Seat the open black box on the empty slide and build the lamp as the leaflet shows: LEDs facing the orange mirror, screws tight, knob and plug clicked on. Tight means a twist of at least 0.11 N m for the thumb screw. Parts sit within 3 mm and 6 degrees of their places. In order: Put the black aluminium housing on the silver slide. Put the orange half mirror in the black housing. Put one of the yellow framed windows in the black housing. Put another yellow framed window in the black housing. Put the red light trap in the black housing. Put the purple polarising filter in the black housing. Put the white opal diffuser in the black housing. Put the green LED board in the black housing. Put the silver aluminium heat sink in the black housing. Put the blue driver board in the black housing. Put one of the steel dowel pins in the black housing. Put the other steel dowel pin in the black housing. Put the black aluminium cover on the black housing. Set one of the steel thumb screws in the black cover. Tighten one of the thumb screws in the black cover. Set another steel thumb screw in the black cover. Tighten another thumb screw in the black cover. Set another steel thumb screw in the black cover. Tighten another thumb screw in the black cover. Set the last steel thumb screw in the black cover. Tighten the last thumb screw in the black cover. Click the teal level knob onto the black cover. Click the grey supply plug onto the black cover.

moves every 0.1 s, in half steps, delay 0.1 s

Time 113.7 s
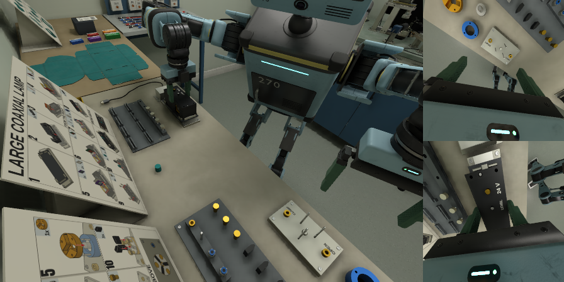C544 R479610414499600499582501558057e448560485 L570578292500600500415500553110e632547330

hold
hold
R500482500
R500454500
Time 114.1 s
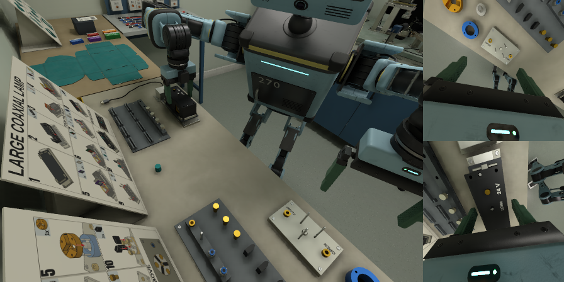C544 R479611414499600500582501558076e448560485 L570578292500600500415500553110e632547330

R491450475500486500460
R473476428502456499460
R460500394502436499460
R457508381500430500465e506490402
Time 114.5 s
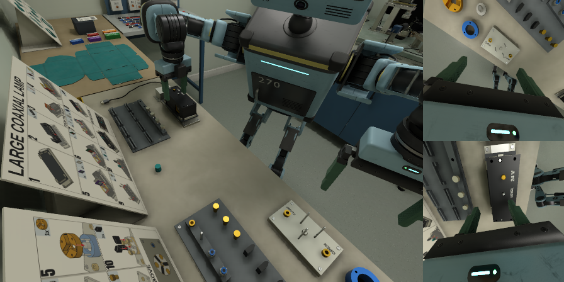C544 R475603404500600500568500573055e448557479 L570578292500600500415500553110e632547330

R462518393500434500500e510496409
R468532412501444502500e511506422
R475542440500462500500
R489536472498484501500
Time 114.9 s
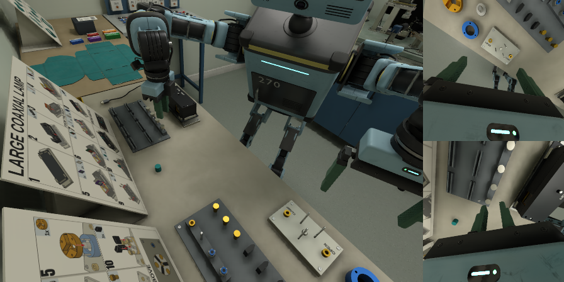C544 R468607385500600501533499594027e450557460 L570578292500600500415500553110e632547330

R497524495498496501500
hold
hold
hold
